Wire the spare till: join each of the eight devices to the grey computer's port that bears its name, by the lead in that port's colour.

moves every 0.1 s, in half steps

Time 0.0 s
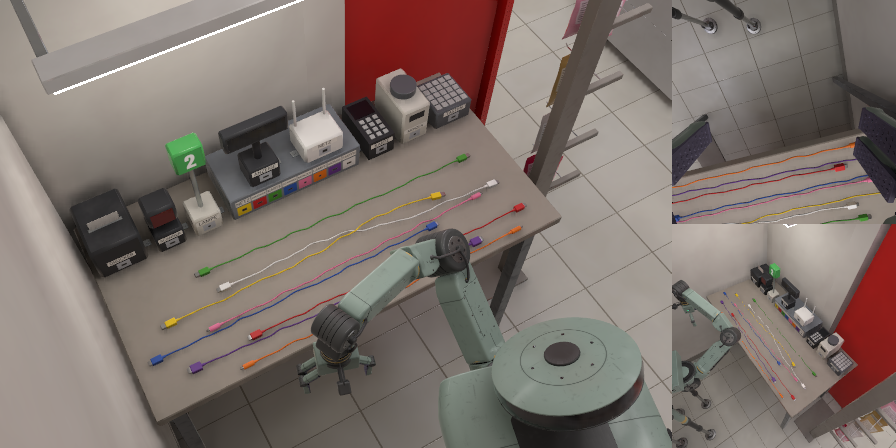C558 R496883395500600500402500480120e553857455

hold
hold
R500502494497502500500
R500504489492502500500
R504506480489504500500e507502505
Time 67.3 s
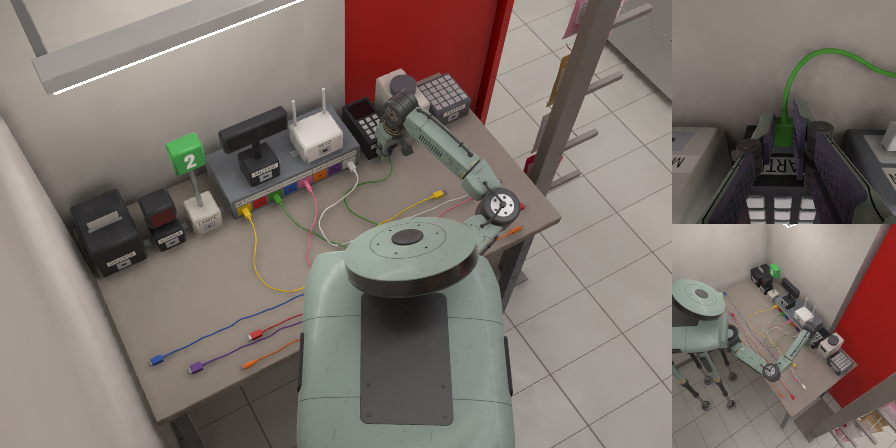C558 R533933583491598517413500451017e596896507

hold
hold
hold
hold
R503488497
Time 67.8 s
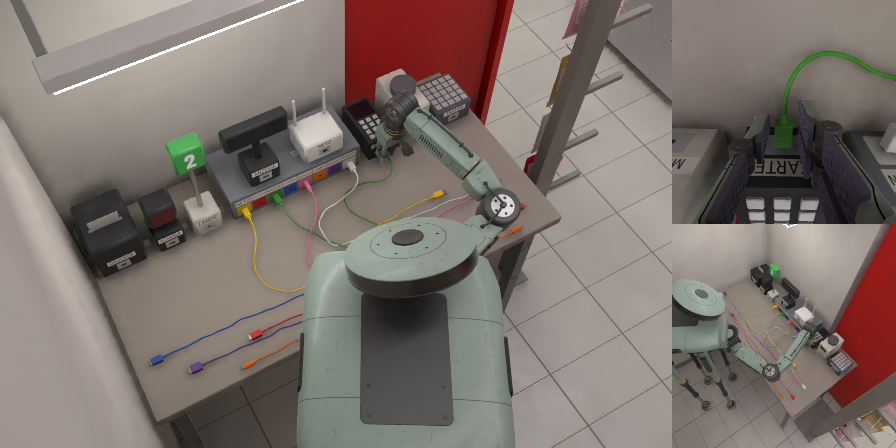C558 R533933583491598516413500451025e596896507

R506468489
R515450472500506500500e514470476
R527442450500516500500
R535448435500526500505
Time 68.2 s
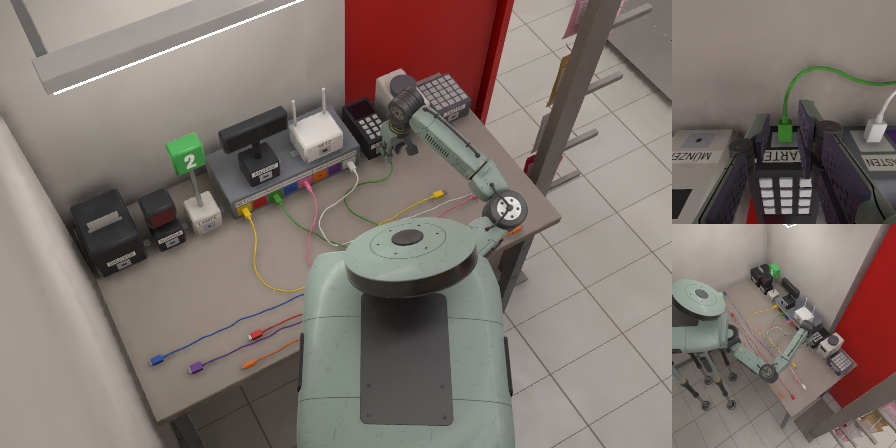C558 R537923576492598518410500457025e599891503

R535464429500534500500
R531480436500538500500
R525492444499540501500e524482453
R520500451497540500500e520480457
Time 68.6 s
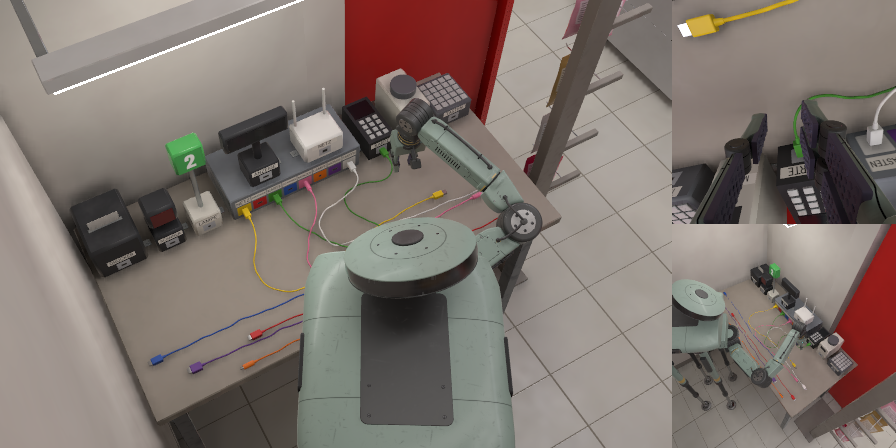C558 R543919563497598519402500483030e606888492

R519504455497540500500
R516506458499538501500
R516506458500538500500
R516506458499540499500
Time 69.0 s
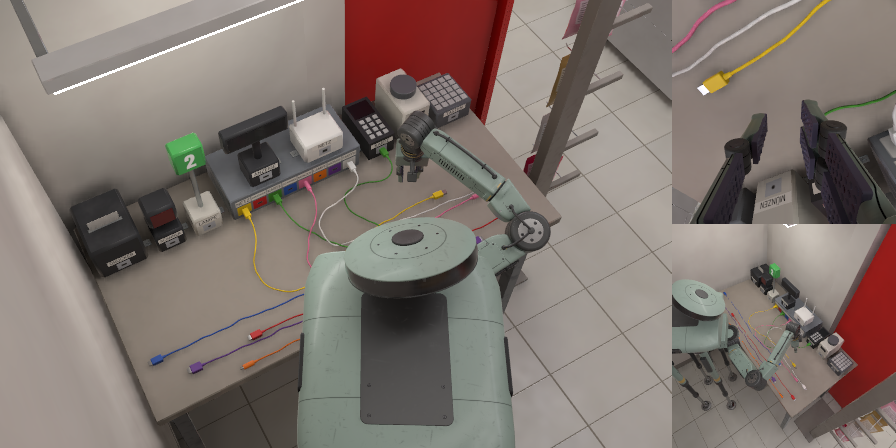C558 R547920554502598520401500511030e609885484

R516504458499540499500
R516504461499538501500e508482465
R516506461499538501500
R516506458500540500500
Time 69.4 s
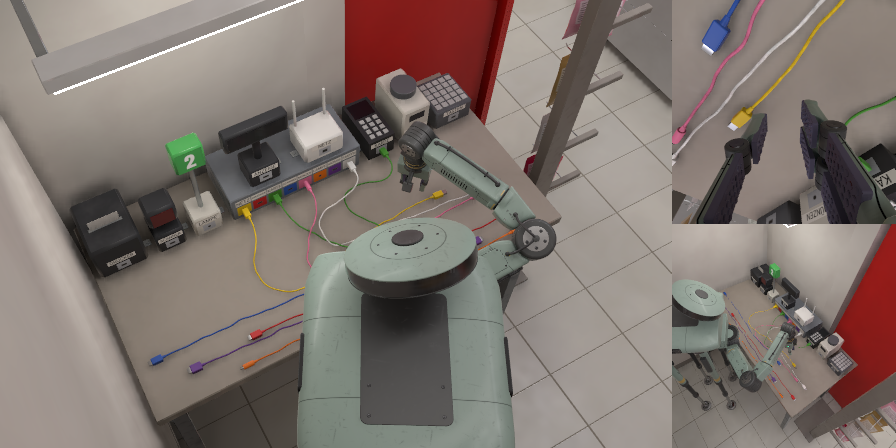C558 R550921546507598518408500538030e611882477

R516504458500538500500
R516506458500538500500
R514508460499536501500
R513510464497534500500
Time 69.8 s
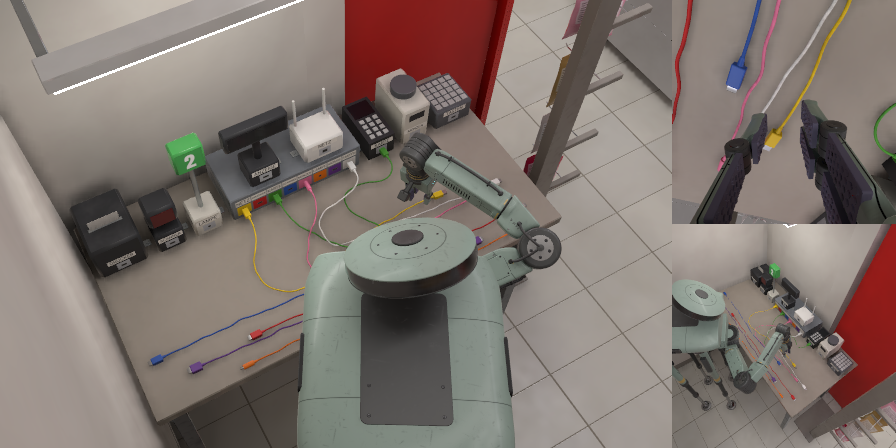C558 R553923537511598515421499561030e613880470

R513510467499532499500e503484470
R513512467500532500500e501484469
R513512469500530500500
R511514471500528500500
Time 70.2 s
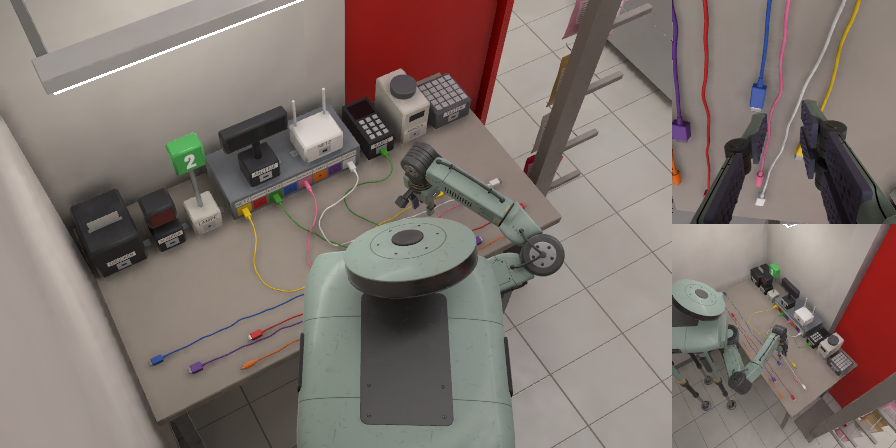C558 R556925530515598512437500578030e613877464

R511514471500526500500
R510512472499524501500
R509510475499524501500
R506508483500518500500
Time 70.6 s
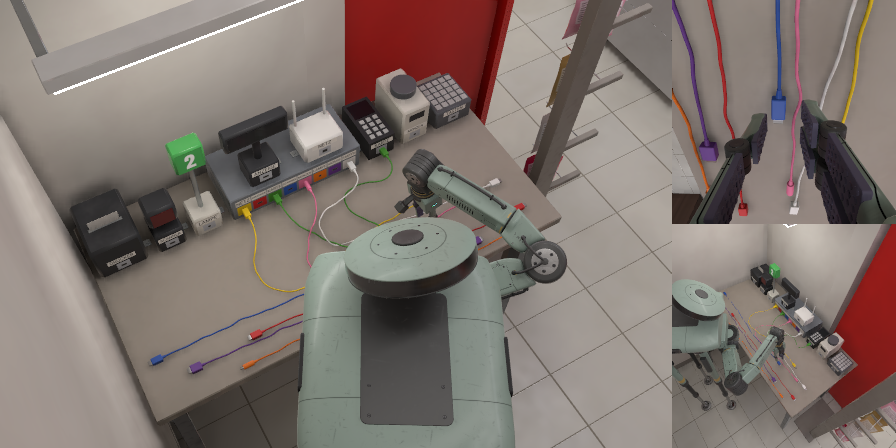C558 R558928525516598509451500587030e614876459

R503504492
hold
hold
R499510499496500504493
R500520497493500510500
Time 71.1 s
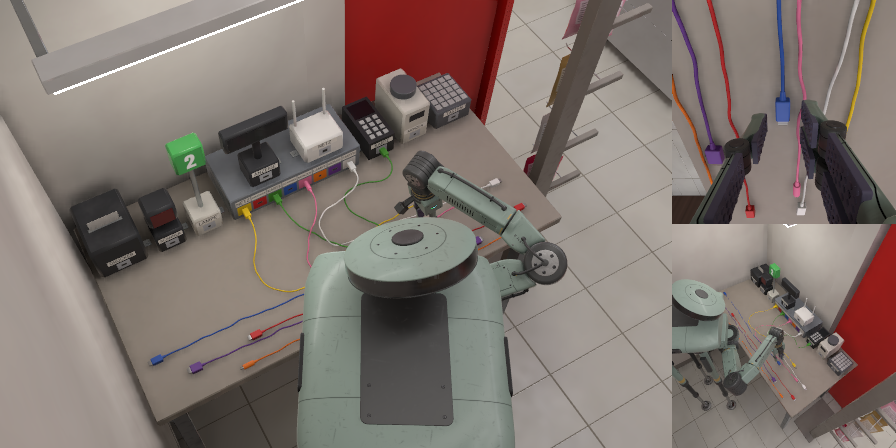C558 R558928524516598508453500588030e614877458

R500534497492500512500
R500540497494500514500
R499538499e509524495
R499532499
